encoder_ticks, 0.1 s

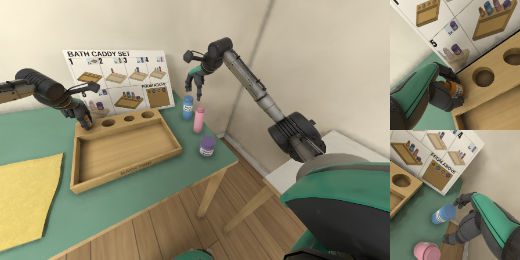R joints 72 51 -34 88 55 -84 20, 639 -344 160, -1 1 -100, 100 -2 -1, 78, tips 15 2 125, 24 94 125, 6 95 125, -10 40 66, -22 39 60. L joints 106 19 -103 59 76 -56 47, 723 92 54, -6 -2 -100, -100 0 6, 32, tips 16 -20 125, 24 -67 126, 7 -69 126, -10 -43 56, -22 -42 51. Torso joints 175. Base. Head -31 31. Camera 172 -46 425, 61 -44 -66, -50 -86 11
2867,2631,1661,3044,2669,1087,2271,78,15,2,125,24,94,125,6,95,125,-10,40,66,-22,39,60,3256,2266,871,2714,2913,1413,2588,32,16,-20,125,24,-67,126,7,-69,126,-10,-43,56,-22,-42,51,175,0,0,2048,1699,2399

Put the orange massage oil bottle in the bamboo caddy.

2889,2583,1643,2952,2641,1131,2226,80,15,-1,125,24,94,125,6,94,125,-10,41,66,-21,39,59,3271,2270,883,2719,2920,1394,2579,53,16,-11,125,24,-80,126,7,-80,126,-10,-43,60,-22,-42,55,175,0,0,2048,1699,2398
